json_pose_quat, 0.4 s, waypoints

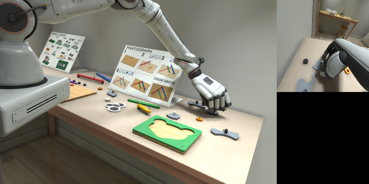R 535 -678 25, 27 -27 -92, -64 -77 4, 11, tips 24 43 155, 25 90 157, 9 61 105, -14 57 93, -30 55 85. Base. Camera -452 -453 369, 94 15 -30, 19 -98 9
{"arm": {"position": [0.535, -0.678, 0.025], "rotation": [0.086, 0.924, -0.328, 0.175], "gripper": 0.011, "thumb": [0.024, 0.043, 0.155], "index": [0.025, 0.090, 0.157], "middle": [0.009, 0.061, 0.105], "ring": [-0.014, 0.057, 0.093], "little": [-0.030, 0.055, 0.085]}, "base": [0.000, 0.000, 0.000]}

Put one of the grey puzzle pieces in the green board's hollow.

{"arm": {"position": [0.534, -0.678, 0.010], "rotation": [0.086, 0.924, -0.328, 0.176], "gripper": 0.008, "thumb": [0.024, 0.046, 0.154], "index": [0.025, 0.087, 0.156], "middle": [0.009, 0.062, 0.104], "ring": [-0.014, 0.057, 0.092], "little": [-0.029, 0.056, 0.083]}}
